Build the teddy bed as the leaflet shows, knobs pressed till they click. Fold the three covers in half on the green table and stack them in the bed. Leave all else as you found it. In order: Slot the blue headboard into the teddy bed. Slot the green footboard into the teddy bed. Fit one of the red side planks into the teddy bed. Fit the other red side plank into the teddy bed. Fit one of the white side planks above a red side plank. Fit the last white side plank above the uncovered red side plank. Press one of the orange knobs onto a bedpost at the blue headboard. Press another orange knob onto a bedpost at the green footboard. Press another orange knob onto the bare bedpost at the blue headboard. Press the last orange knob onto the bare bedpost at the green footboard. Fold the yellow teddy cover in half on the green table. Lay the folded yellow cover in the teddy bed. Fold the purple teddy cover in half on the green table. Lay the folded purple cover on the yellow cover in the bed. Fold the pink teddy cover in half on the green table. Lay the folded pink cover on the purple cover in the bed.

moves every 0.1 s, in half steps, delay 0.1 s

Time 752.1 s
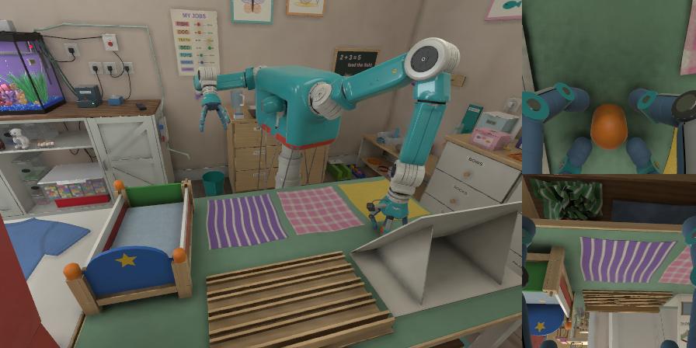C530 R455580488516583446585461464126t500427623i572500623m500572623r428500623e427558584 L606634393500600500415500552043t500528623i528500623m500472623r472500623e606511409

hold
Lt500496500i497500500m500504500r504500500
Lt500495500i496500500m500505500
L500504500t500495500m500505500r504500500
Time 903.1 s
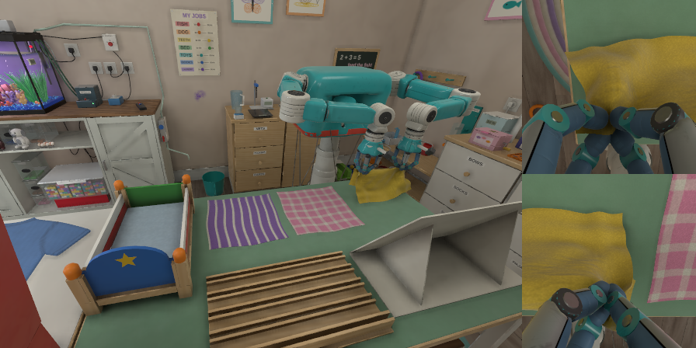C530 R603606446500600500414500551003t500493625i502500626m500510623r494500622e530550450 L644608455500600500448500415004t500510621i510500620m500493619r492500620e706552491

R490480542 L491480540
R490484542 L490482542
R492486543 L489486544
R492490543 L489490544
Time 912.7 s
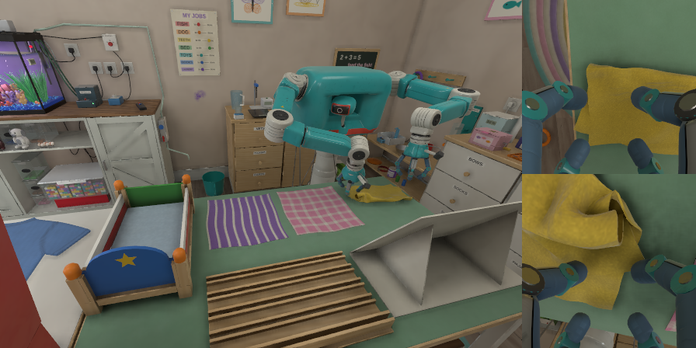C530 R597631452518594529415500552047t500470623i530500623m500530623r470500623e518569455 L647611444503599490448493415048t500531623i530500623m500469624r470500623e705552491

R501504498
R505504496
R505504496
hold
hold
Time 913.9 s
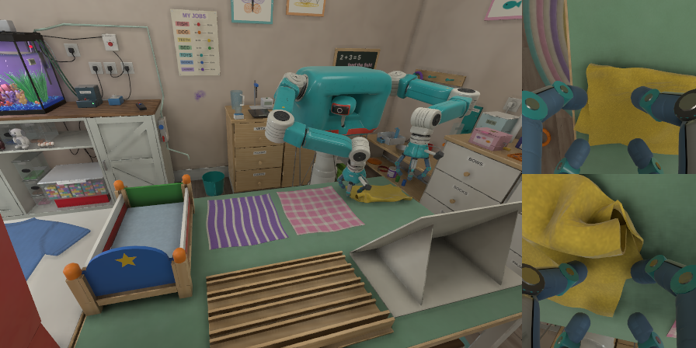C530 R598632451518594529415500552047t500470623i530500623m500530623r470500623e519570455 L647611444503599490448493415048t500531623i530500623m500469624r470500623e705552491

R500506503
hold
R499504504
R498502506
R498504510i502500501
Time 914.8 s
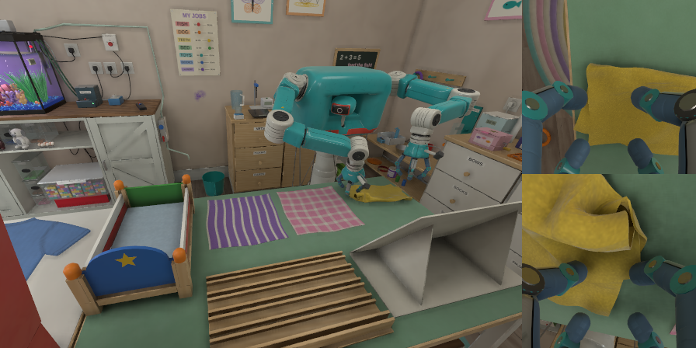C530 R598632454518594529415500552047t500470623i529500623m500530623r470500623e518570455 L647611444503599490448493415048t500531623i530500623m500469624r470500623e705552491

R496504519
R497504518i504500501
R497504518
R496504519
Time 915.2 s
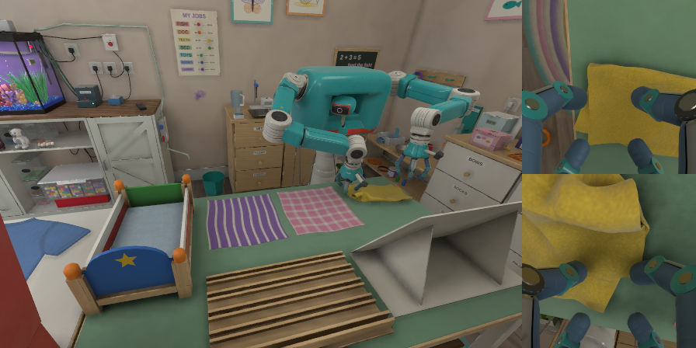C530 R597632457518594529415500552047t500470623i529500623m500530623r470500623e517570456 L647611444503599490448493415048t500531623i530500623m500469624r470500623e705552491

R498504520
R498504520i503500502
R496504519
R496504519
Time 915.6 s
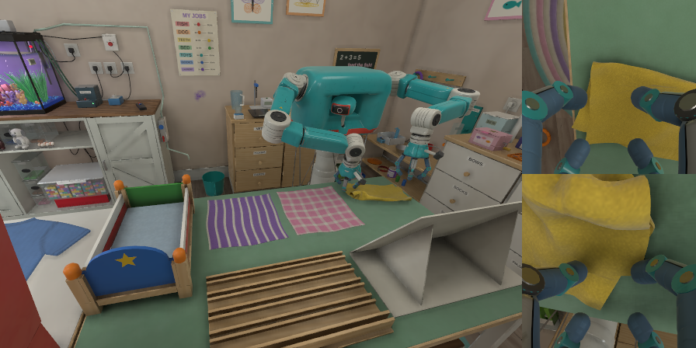C530 R597632461518594529415500552047t500470623i530500623m500530623r470500623e516570456 L647611444503599490448493415048t500531623i530500623m500469624r470500623e705552491

R497504518
R497504518
R497504515
R498504510
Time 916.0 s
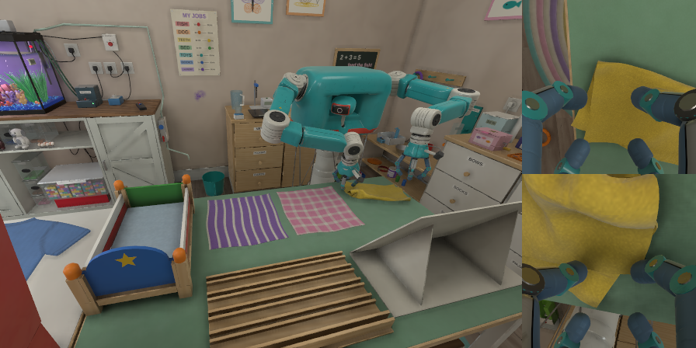C530 R596632464518594528415500552047t500470623i530500624m500530623r470500623e515571456 L647611444503599490448493415048t500531623i530500623m500469624r470500623e705552491

hold
hold
Ri503500500
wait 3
R499494502
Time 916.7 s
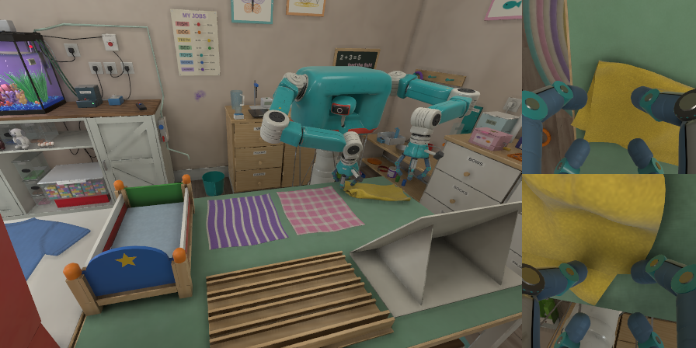C530 R596632465518594529415500552047t500470623i530500623m500530623r470500623e515571456 L647611444503599490448493415048t500531623i530500623m500469624r470500623e705552491

R500486500
R501474498i501500500
R502468497i498500500
R503466492493506503500
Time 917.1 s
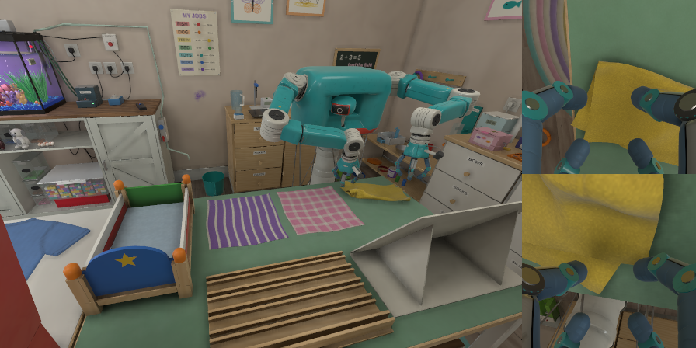C530 R596628465518594529415500553047t500470623i533500623m500530623r470500623e515569456 L647611444503599490448493415048t500531623i530500623m500469624r470500623e705552491

R505466486487512508500
R508466481483514510500
R510470475483514510500
R513472468483516510500
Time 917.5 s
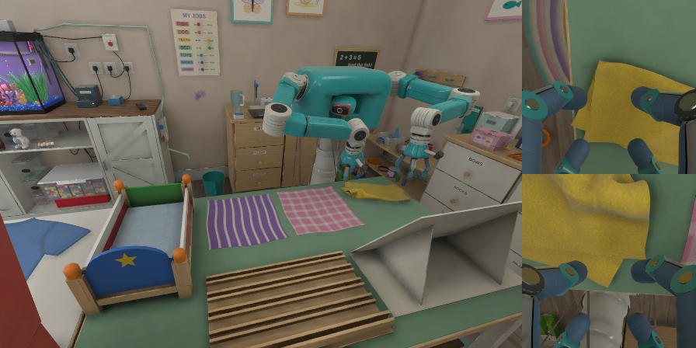C530 R597620461514597518420501559047t500470623i531500623m500530623r470500623e516563454 L647611444503599490448493415048t500531623i530500623m500469624r470500623e705552491

R516474460483516510500
R517478455483516510500
R519484449483516510500
R519488449486514510500
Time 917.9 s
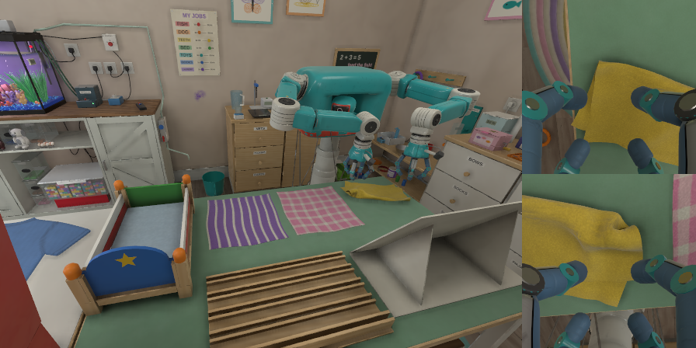C530 R601615451508600504428503569047t500470623i531500623m500530623r470500623e523557452 L647611444503599490448493415048t500531623i530500623m500469624r470500623e705552491

R516492453487510508500
R513496465488508506500
R510500475492506504500
R504502488
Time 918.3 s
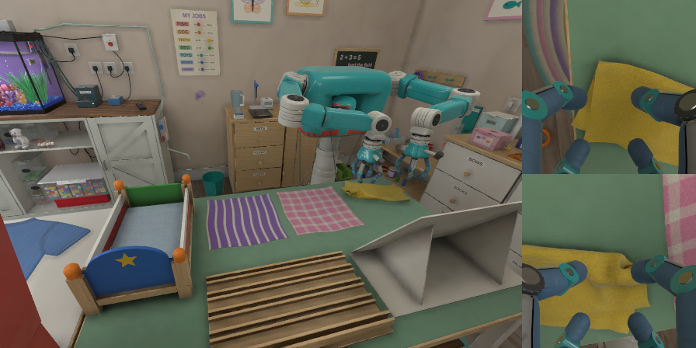C530 R604613442503600495433505574047t500470623i530500623m500530623r470500623e530554450 L647611444503599490448493415048t500531623i530500623m500469624r470500623e705552491

R500500497
R499500502
hold
Rt500503500i497500500m500497500r503500500
R502506501t500504499i494500499m500495499r505500499 L500506497500502500500
R505512503t500503500i497500500m500497500r503500500 L498512496503506500500
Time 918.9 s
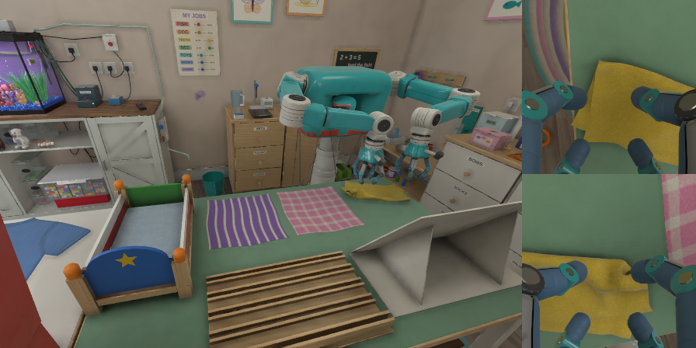C530 R604613441502600494433506574046t500470623i530500623m500530623r470500623e531554450 L647611444503599490448493415048t500531623i530500623m500469624r470500623e705552491

R507518505502502501500t500504499i495500499m500495499r505500499 L497520493504510501500
R508522506t500500501i501500500m500500501r500500501 L497526490504514501500
R509526504503502502500t500499500i501500500m500501500r499500500 L497530490504516501500
R509530504504502501500 L496532488504518501500
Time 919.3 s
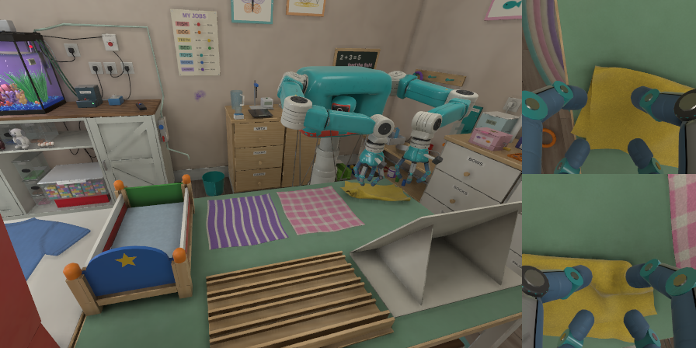C530 R606616441502600495434505575038t500474623i526500623m500525623r475500623e533556450 L647615443502600493442495419048t500531623i530500623m500469624r470500623e703554490

R509532504504502501500m500501500r499500500 L496534488506520502500
R505532503 L497536490507520500500
R503530502502502501500 L499536494507518500500
R502532504503502502500 L498538496504518501500
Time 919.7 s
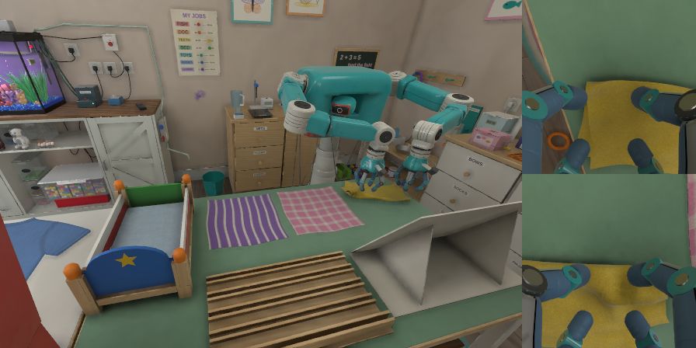C530 R608623442501600498435502576041t500473623i527500623m500527623r473500623e535560451 L647622440500600497431498428048t500531623i530500623m500469624r470500623e700558489

R500532503 L498538499503514500500
R500530503 L499536502
R499528502 L499532502502502501500
R499526502 L499528502
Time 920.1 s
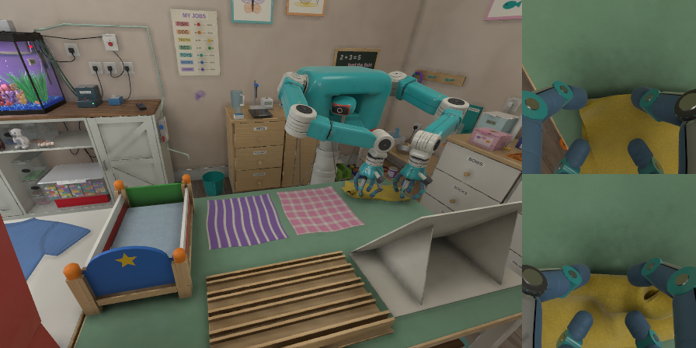C530 R608629442499600500435500576041t500473623i527500623m500527623r473500623e537564451 L646630440500600500424501435048t500531623i530500623m500469624r470500623e697562489

R500520500 L502522501
R502512501 L502516501
R500506503
L499502502
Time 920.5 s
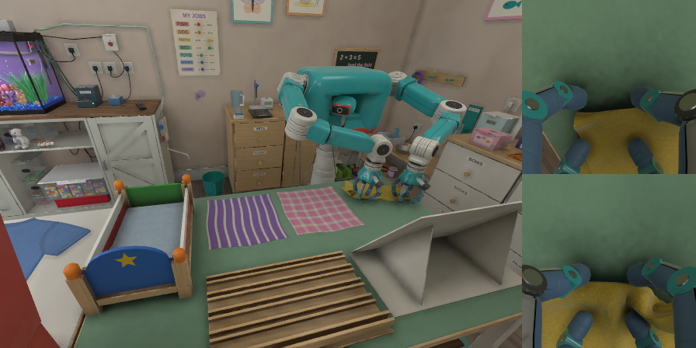C530 R608633442499600500436500576041t500473623i527500623m500527623r473500623e538566452 L646635440500600501424501435048t500531623i530500623m500469624r470500623e696565489

hold
hold
Rt500504500i496500500m500496500r504500500 Lt500496500i496500500m500505500r505500500
Rt500505500i495500500m500495500r505500500 Lt500495500i495500500m500506500r506500500
L499502502t500495500i495500500m500506500
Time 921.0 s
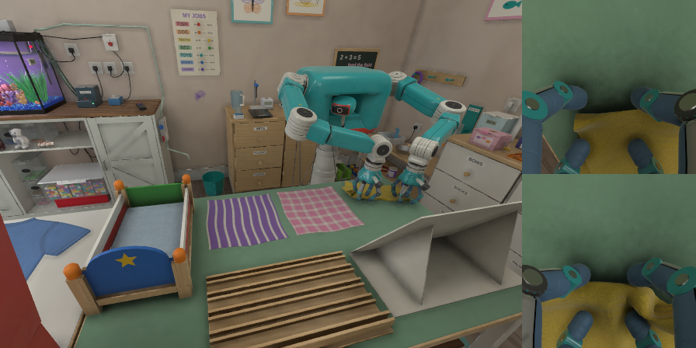C530 R608634442499600500436500576040t500473623i527500623m500527623r473500623e538566452 L646635440500600501424500435047t500530623i530500623m500470624r470500623e696565489

Rt500505500i495500500m500495500r505500500 Lt500495500i495500500m500506500r506500500
R500502500t500505500i495500500m500495500r505500500 Lt500495500i495500500m500506500r506500500
Rt500505500i495500500m500495500r505500500 Lt500495500i495500500m500506500r506500500
Rt500505500i495500500m500495500r505500500 Lt500495500i495500500m500506500r506500500
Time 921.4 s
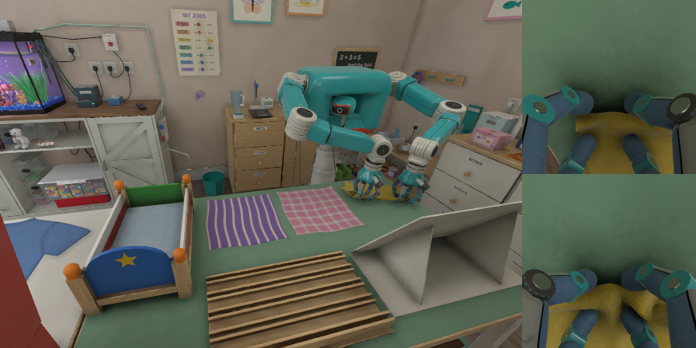C530 R608634442499600500436500576028t500479623i521500623m500521623r479500623e538566452 L646635440500600501424500435033t500523623i524500623m500477624r477500624e696565489

Rt500505500i495500500m500495500r505500500 Lt500495500i495500500m500506500r506500500
Rt500505500i495500500m500495500r506500500 Lt500494500i495500500m500507500r506500500
Rt500505500i495500500m500495500r506500500 Lt500494500i494500500m500507499r507500499
Rt500505500i494500500m500495500r506500500 Lt500494499i494500500m500507499r508500499
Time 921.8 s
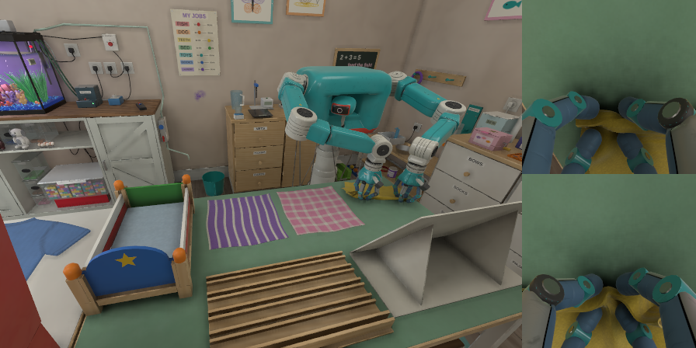C530 R608634442500600500436500576017t500485623i516500623m500515623r484500624e538566452 L646635440500600501424500435022t500519624i518500623m500483624r482500624e696565489

Rt500506500i494500500m500494500r507500500 Lt500493499i494500499m500507499r509500498
Rt500506499i494500499m500494499r507500499 Lt500493499i494500500r508500499
Rt500507499i493500499m500493499r508500499 Li494500500m500505500r508500499
Rt500503498i492500499m500492499r505500498 Lt500493499i494500500m500506500r508500499
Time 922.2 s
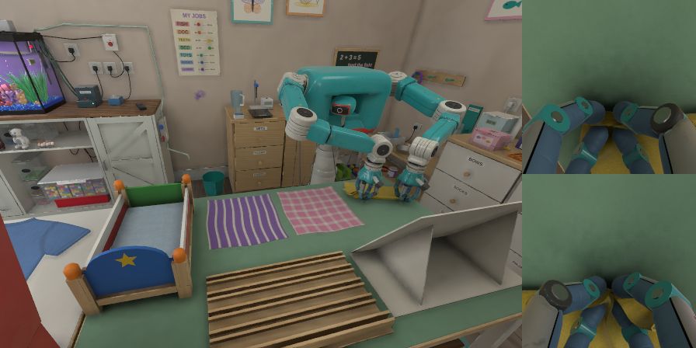C530 R608633442500600500436500576011t500488625i512500624m500512624r487500625e538566452 L646635440500600501424500435010t500513624i513500624m500490623r487500624e696565489

Ri492500499r504500498 Lt500493499i493500499r504500498
R499504502t500506497i494500497m500494497r508500496 Lt500495499i492500499m500508501
Rt500510496i488500493m500489494r513500494 Lt500498498i490500500m500509500
Rt500512495i485500491m500486492r516500492 Lt500494497i490500498m500507497r507500497
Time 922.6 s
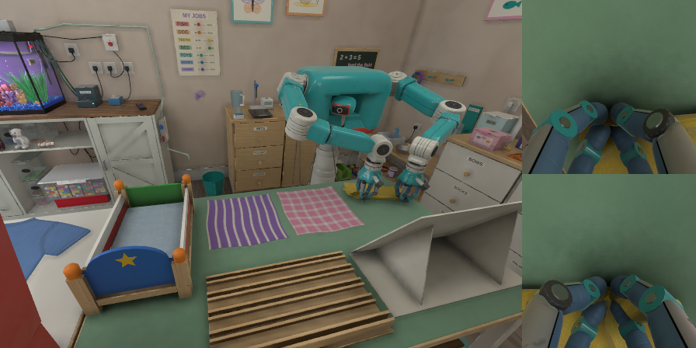C530 R608633442500600500436500576009t500488624i511500626m500510626r488500625e538566452 L646635440500600501424500435006t500511625i511500626m500492626r488500625e696565489

Rm500487492 Lt500490496i487500492m500512492r512500495
Lt500489495i484500489m500515489r514500494
Lr512500494
Lt500490495
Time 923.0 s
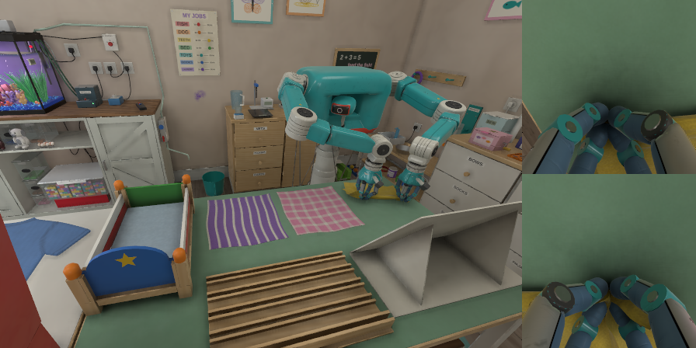C530 R608633442500600500436500576007t500489625i511500625m500510624r489500625e538566452 L646635439500600501424500435002t500508624i510500626m500492626r493500623e696565489

L499504502
R502504501
hold
L499506502
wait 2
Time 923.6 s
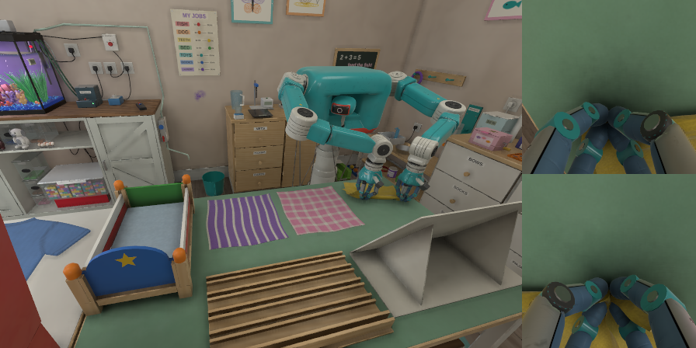C530 R608633442499600500436500577007t500489625i510500625m500510624r489500625e538566452 L646635440500600501424500435002t500508624i510500626m500492626r493500623e695565489

R502504501 L498504503
hold
hold
R502504501
L496506502
R502504501
R502504501
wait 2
Rt500515491i480500487m500481488r521500487 Lt500486492i478500486m500522486r517500489
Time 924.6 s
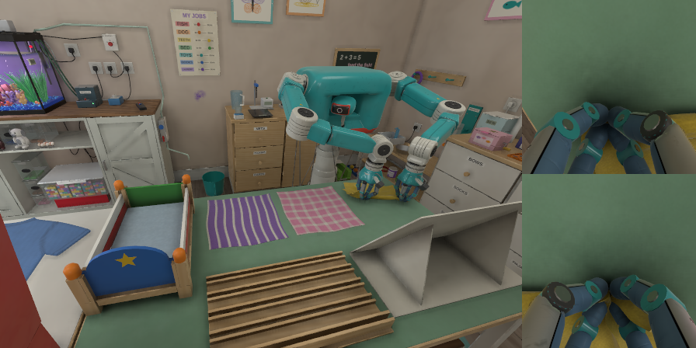C530 R609633442499600500436500577007t500490624i510500625m500510624r489500625e538566452 L645635440500600501424500435002t500508624i509500625m500492626r493500623e695565489

R502502501t500521488i473500481m500474482r528500481 L499504502t500481488i471500480m500529479r524500483
R502500501t500521487i472500480r529500480 L499500502i471500479m500529478r525500482
R502496501 L499496502
R502490501 L499492502m500529478
R500484500 L499488502
R499482502 L500484503
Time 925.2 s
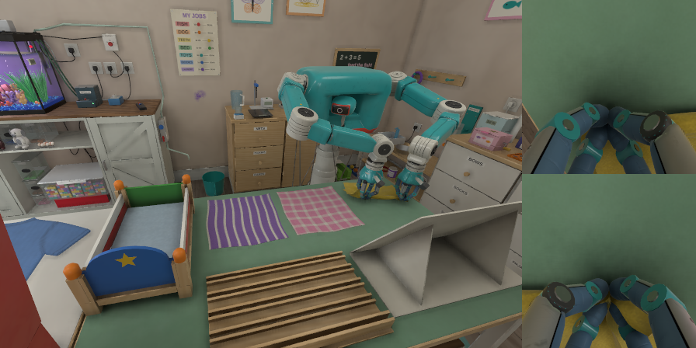C530 R609632442499600500436500576006t500490624i510500625m500509624r490500624e538565452 L645634440500600501424500435001t500507624i509500625m500493625r494500623e695564489

R499482502 L500482503
R502480501 L499480502
R500480500 L500480500
R499484502 L500482500
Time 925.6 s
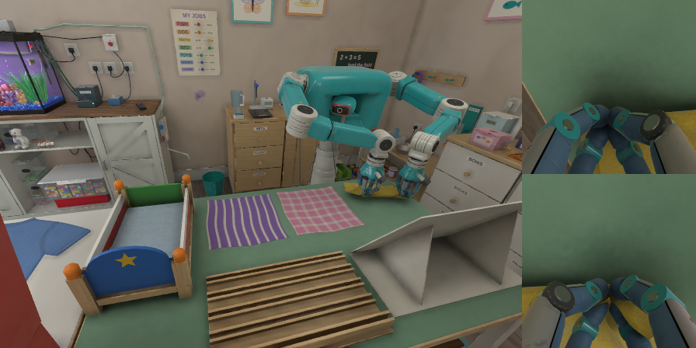C530 R609628442499600500436500576006t500490624i510500625m500509624r490500624e538563451 L645630440500600501424500435001t500507624i508500625m500493625r494500623e696562488

R499488502 L499488502
L499494502
R500498500
hold
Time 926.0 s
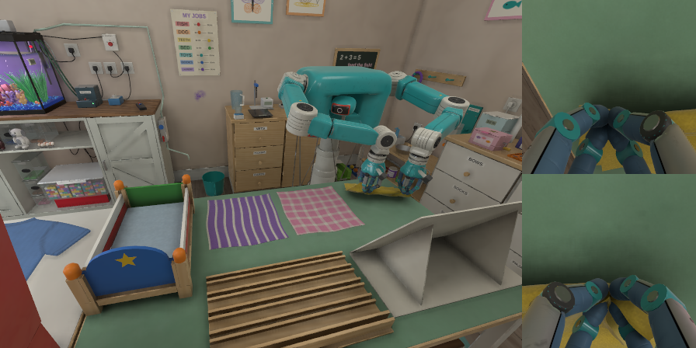C530 R609625442500600500436500576006t500490624i510500625m500509624r490500624e538561451 L645627440500600501424500435001t500507624i508500625m500493625r494500623e697561488

hold
R500502503
L500500503
R499496502500498500500 L499494504498498499500
R496488502500496500500 L498486506498496499500
R496478502500494500500 L499476509500494500500
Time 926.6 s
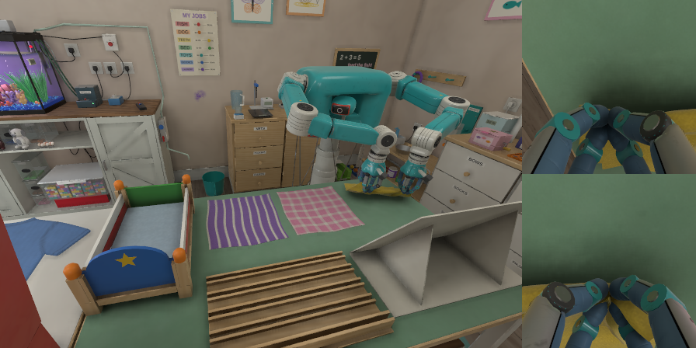C530 R609625442499600500435500576006t500490624i510500625m500509624r490500624e538561451 L645626440500600501424500434001t500507624i509500625m500493625r494500623e697560488

R498472503501492498500 L498470510500492500500
R497466505501490498500 L497464515500490500500
R494462505498488499500 L493462520500488500500
R493464507500488500500 L494462523498488499500
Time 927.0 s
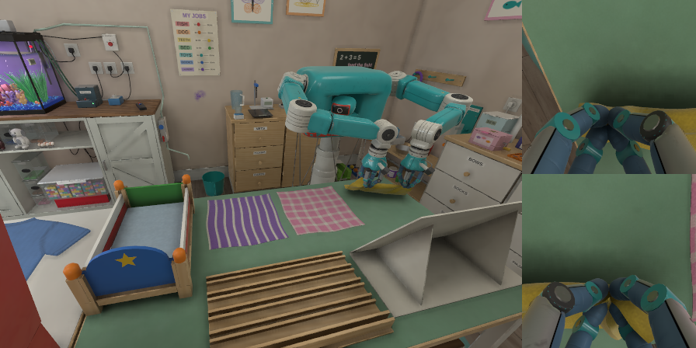C530 R608618442500600500431500572006t500490624i510500625m500509624r490500624e536558450 L645619442500600501428500430001t500507624i509500625m500493625r494500623e699557488

R494466508500488500500 L494464523498488499500
R494466508500488500500m500474482 L494468525500488500500
R493470510500488500500 L493470527500488500500
R494474513497490500500 L492472529496488499500
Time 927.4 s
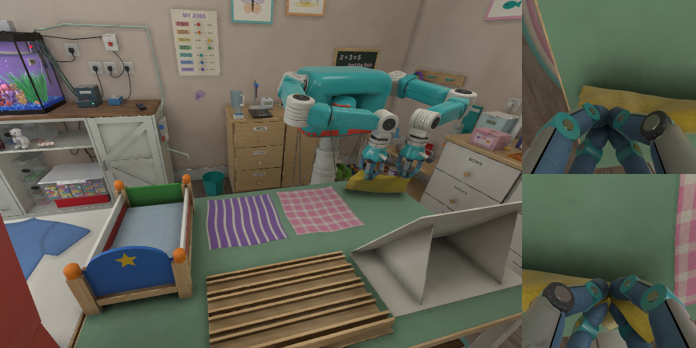C530 R607610443500600500424500565006t500490624i510500625m500509624r490500624e534553450 L643611447500600500435500424001t500507624i509500625m500493625r494500623e702552489

R494474515494490498500 L491476530491490499500
R492476521490492498500 L491478533490492498500
R492478526488492499500 L491480537490492498500
R491480530488492499500 L488482541490492498500
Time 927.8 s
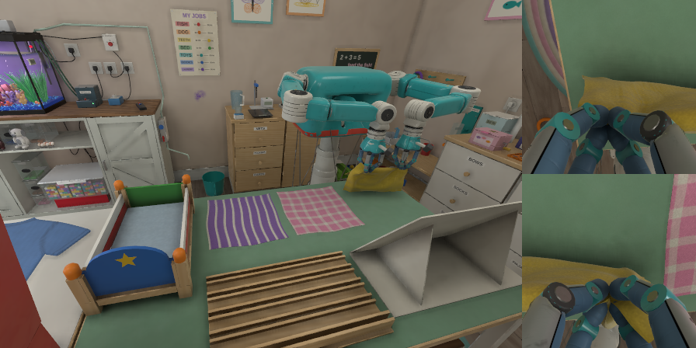C530 R606604447501600495420504560005t500490624i510500624m500509624r490500624e532550450 L642605453502600494441496419001t500507624i509500625m500493625r494500623e704549490

R490480535490492498500 L490482542490494498500
R490484535490492498500 L490486539491494499500
R493488531491494499500 L490490535491494499500
R494492525494494498500 L492494529494494498500
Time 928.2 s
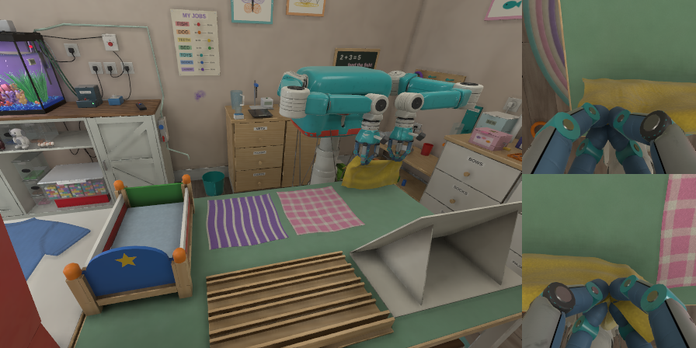C530 R604600453503599487416510554005t500490624i510500624m500509624r490500624e530546450 L639601461503599486445490417001t500508624i509500625m500493625r494500623e706546491

R495496518496496499500 L495498521496496499500
L498500510
R499500504
hold
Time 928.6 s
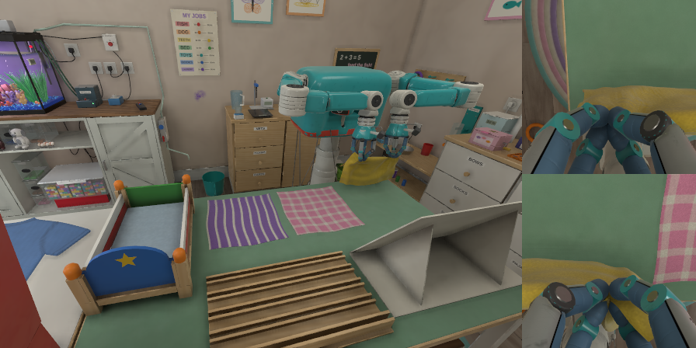C530 R602599457504599483415512551005t500490624i510500624m500509624r490500624e529545450 L638600465504598483448488416001t500508624i509500625m500493625r494500623e706545491

hold
hold
hold
hold
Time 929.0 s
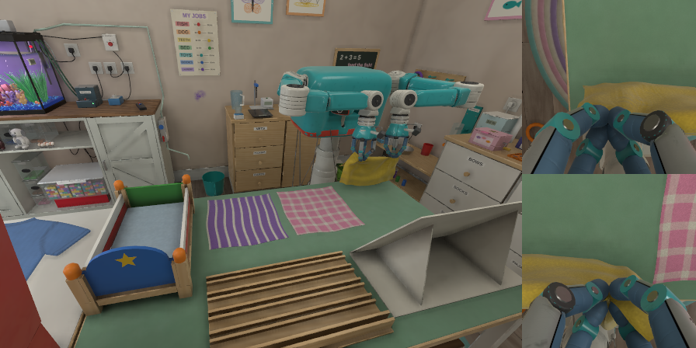C530 R603598457504599484415512551005t500490624i510500624m500509624r490500624e529545450 L638600465504598483448488416001t500508624i509500625m500493625r494500623e706545491

hold
hold
hold
hold
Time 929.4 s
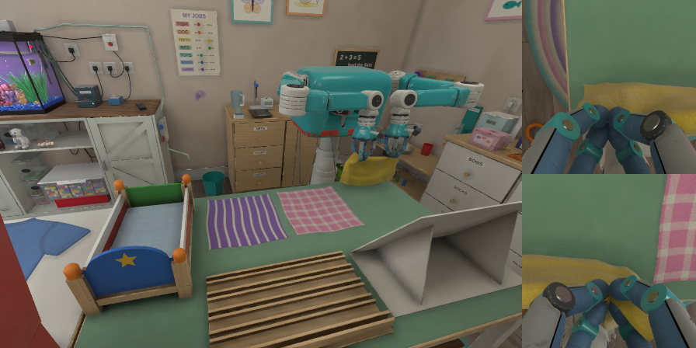C530 R603598457504599484415512551005t500490624i510500624m500509624r490500624e529545450 L638600465504598483448488416001t500508624i509500625m500493625r494500623e706545491

hold
hold
hold
R499502509 L498502510
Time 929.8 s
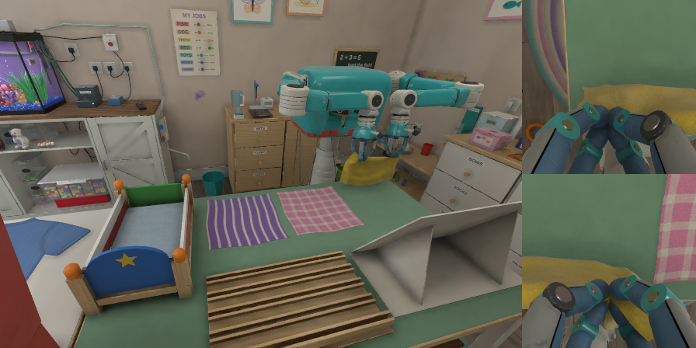C530 R603599457504599484415512551005t500490624i510500624m500509624r490500624e529545450 L638600465504598483448488416001t500508624i509500625m500493625r494500623e706545491

R496502519 L496502519503500500500
R492502529503500500500 L492502529504500501500
R490502535506500502500 L490502535504500501500
R490502539506500502500 L490504542504500501500
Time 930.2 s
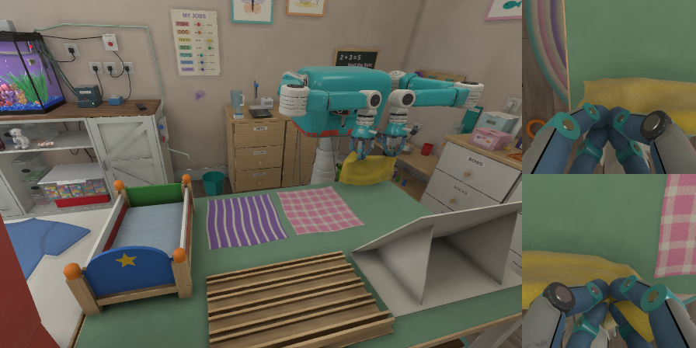C530 R602599460504599484415512551005t500490624i510500624m500509624r490500624e529545450 L637600469504599485448489415001t500508624i509500625m500493625r494500623e706545491

R490504545506500502500e503494500 L490504545506500502500
R489506544506500502500 L489506544508500503500
R490506542506500502500 L488508541508500503500
R491508537508500503500 L491508537507500500500
